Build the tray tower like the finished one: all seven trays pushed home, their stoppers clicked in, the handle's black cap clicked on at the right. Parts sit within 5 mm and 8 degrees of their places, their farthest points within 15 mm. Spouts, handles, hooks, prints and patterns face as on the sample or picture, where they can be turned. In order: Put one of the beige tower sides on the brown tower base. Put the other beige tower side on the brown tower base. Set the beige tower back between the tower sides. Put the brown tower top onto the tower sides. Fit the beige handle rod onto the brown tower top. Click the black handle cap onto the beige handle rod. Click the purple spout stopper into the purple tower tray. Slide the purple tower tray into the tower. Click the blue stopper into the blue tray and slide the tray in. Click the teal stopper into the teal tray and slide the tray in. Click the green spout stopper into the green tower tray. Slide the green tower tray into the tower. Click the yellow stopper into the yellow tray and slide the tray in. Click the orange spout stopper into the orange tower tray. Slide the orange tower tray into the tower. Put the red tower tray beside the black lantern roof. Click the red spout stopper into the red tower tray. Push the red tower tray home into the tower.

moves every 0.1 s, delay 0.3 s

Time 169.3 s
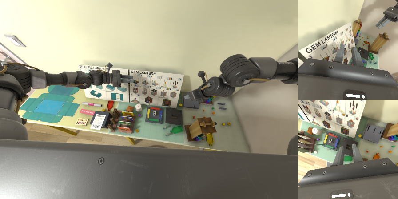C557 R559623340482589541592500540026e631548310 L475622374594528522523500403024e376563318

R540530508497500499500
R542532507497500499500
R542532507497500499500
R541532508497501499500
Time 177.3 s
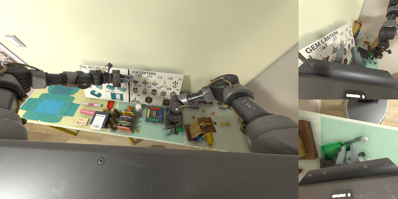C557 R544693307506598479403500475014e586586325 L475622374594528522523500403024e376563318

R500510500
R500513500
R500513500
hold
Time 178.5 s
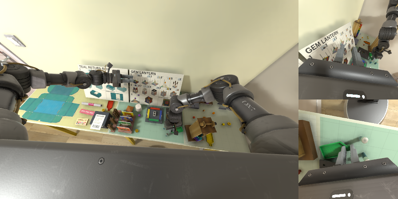C557 R544693306506597478403500474014e586586324 L475621374594528522523500403024e376563317

R509480494499475500500
R514488490499469500500e498495502
R517495487500468499500e500503499
R518499486500468499500e498502500
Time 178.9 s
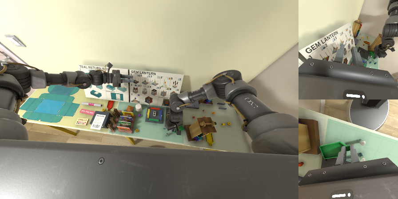C557 R545686305509598480409500459014e586581327 L475621374594528522523500403024e376563318

R518500487500468500500e497501500
R517502488500469500500e503509496
R517504487500469500500e504513494
R516507487500468500500e501512495
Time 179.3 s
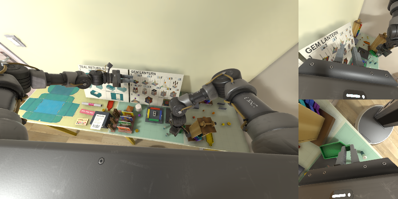C557 R552683300518597486438500422014e585580328 L475621374594528522523500403024e376563318

R515511489500469500500
R511516492500473500500
R506518495500479500500e506521488
R502512498500488499500e507517490
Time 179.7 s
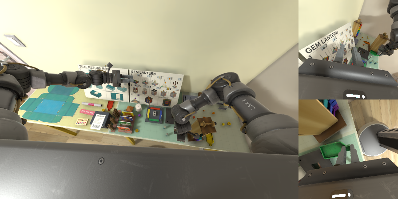C557 R559685294522597496480500402014e586584326 L475621374594528522523500403024e376563318

hold
R500500500
R500500500500500500500
hold
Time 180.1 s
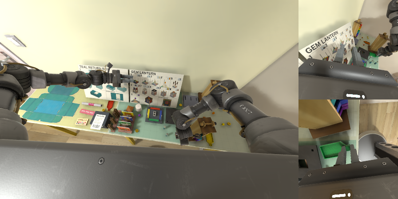C557 R561691293523597501506500400014e588592322 L475622374594528522523500403024e376563318

hold
hold
R500503499
R500506499
R500507499
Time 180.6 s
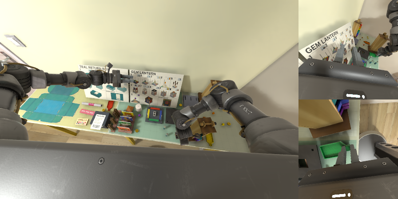C557 R561691293523597501506500400014e588591322 L475622374594528522523500403024e376563318

R500506500
R499504500
R500502500500500501513
R500500500
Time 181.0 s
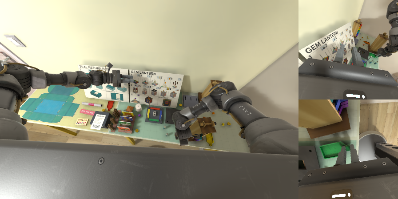C557 R561694292523597501506500400014e588593321 L475622374594528522523500403024e376563318

R500500500
hold
hold
hold
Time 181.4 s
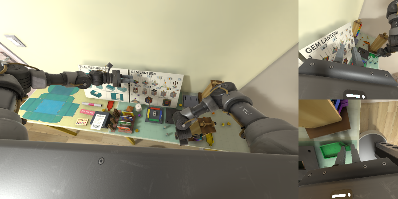C557 R561694293522597501506500400025e589593321 L475622374594528522523500403024e376563318

R500491500
R500482500
R500477500
R500477499
R500485500
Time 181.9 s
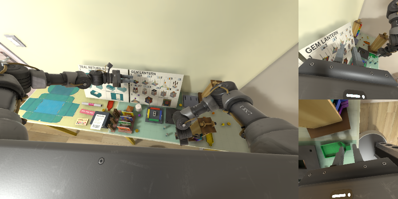C557 R561692293522597501506500400027e589593321 L475622374594528522523500403024e376563318

hold
hold
hold
B500500497
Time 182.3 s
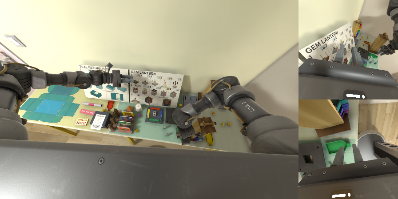C557 R561685292522598501506500400027e588587324 L475622374594528522523500403024e376563318

B498500488
B496500474
R501500499 B494500460
L504499499 B493500449
R502500499 B492500440
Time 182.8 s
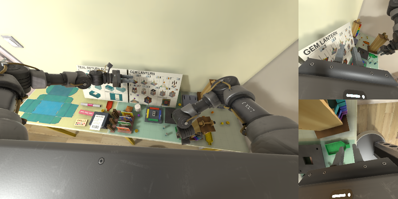C557 R561685292522597501506500400027e588587325 L475622374594528522523499403024e376563317

B491501432
L500500500 B490501427
B489501426
R501500499 B489501427
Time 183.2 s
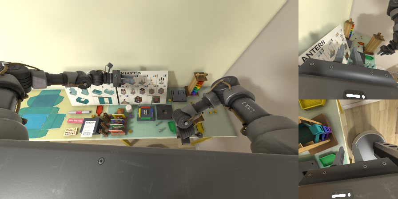C557 R561685292522597501506500400027e585587326 L475622374594528522523500403024e374564315

B490501429
B491501435
B492500443
B493500453
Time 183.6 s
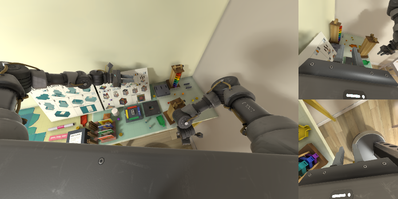C557 R561685292522598501506500400027e588587324 L475622374594528522523500403024e376564318

R498499500 B495500464
B497500476
L498500500 B499500489
R499500501 L497500500
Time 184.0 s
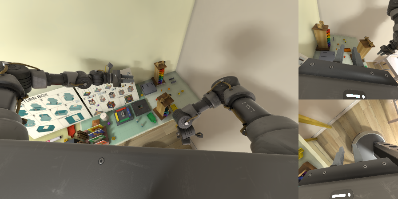C557 R561685292522598501506500400027e587587325 L475622374594528522523500403024e375564317

hold
L499500500
hold
hold
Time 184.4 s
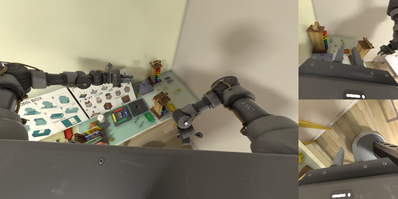C557 R561685292522598501506500400027e588587324 L474622374594528522523500403024e376563318

R494501504503510502500
R486501509506521503500
R483501511508528504500
R482501512509531505500
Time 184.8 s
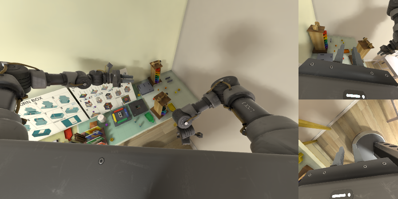C557 R561685293522598501505500400027e588587324 L474622374594528522523500403024e376563318

R483501511509533506500
R484501510508533506500
R486501510508533506500
R486501510507532507500
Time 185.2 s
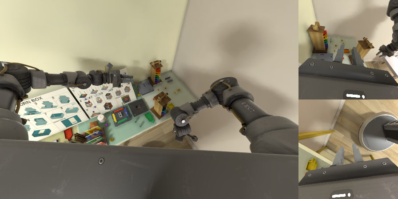C557 R554685297517598505463511408027e588588323 L475622374594528522523500403024e377563318

R486501509507533508500
R486501509506533508500
R486501509506533508500e502504497
R487501509505533508500e501504497
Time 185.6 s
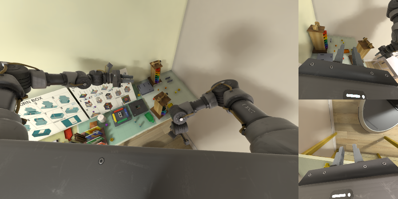C557 R547685302511599509424514437027e588590322 L475622374594528522523500403024e376563318

R487501508505533508500
R488501508504533509500
R488501508504533510500
R488501508503533510500
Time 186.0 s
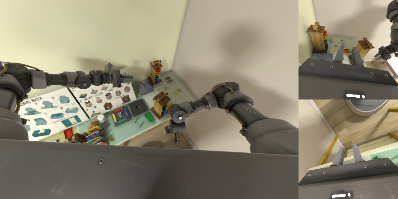C557 R542686305505599513402507482027e589592321 L475622374594528522523500403024e376563318

R488501507502532510500
R488500508502532510500
R487501508502533510500
R487501508501533511500e504508493
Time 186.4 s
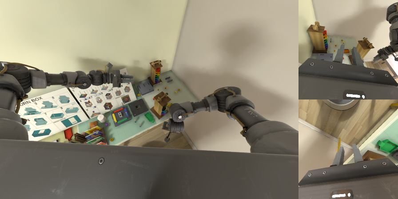C557 R536686309498598517405493530027e592596318 L474622374594528522523500403024e376563318

R488501508500532512500
R488500509500532512500
R488501508500532512500
R487501508499532512500
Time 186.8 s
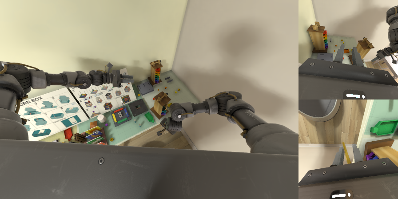C557 R530687313491597522437478574027e595601314 L475622374594528522523500403024e376563318

R486501508499532513500
R486500509498531513500
R486501509498531513500e504511488
R486500509497531514500e502511488
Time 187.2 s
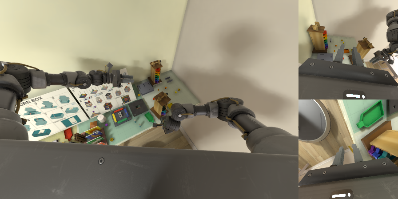C557 R525687316485595526483472594027e597607308 L475622374594528522523500403024e376563318

R485500510497531514500e502513486
R484501510496531514500e500515485
R483501511496531515500e498514485
R483501511496529515500e497514486
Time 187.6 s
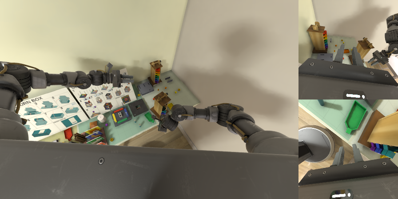C557 R519688320480594529526476594027e598610304 L475622374594528522523500403024e376563318

R483501511496526514500e495513488
R485501510496521511500
R491500506498512506500
hold
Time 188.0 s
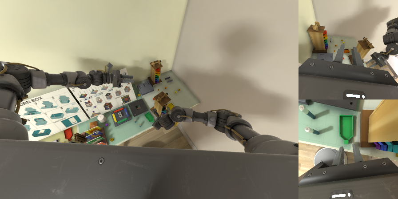C557 R512688325475591533568492573027e597616298 L475622374594528522523500403024e376563318

hold
hold
R500506500
R499512500500500500500
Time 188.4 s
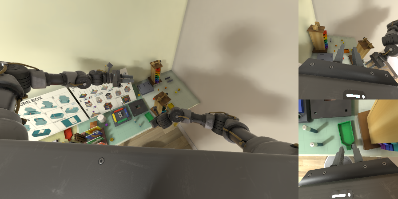C557 R509688327473590535578500562027e595620296 L475621374594528522523500403024e376563318

R499513500
R500511500
hold
hold
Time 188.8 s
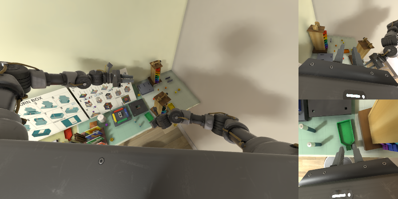C557 R509692327473590535578500562027e594620295 L474621374594528522523500403024e376563318

hold
R500500500500500500473
hold
hold
hold
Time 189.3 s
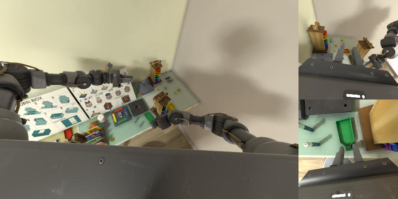C557 R509694327473590535578500562027e594620295 L475621374594528522523500403024e376563318

hold
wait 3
R503489498
R507477495
R518469488e519493497
